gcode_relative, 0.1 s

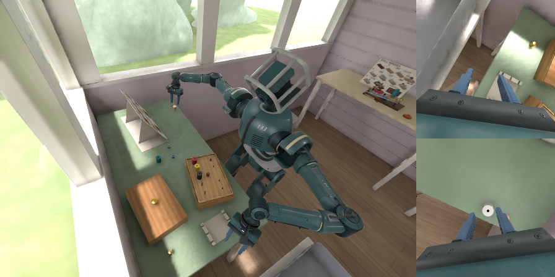R 245 -717 82, 17 13 -98, 61 -80 0, 45. L 468 370 159, 37 11 -92, 30 -95 1, 56. Base. Camera 723 483 949, -41 -58 -70, -86 51 8

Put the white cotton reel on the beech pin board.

T1 G91 G1 X-0.4 Y-0.6 Z0.0
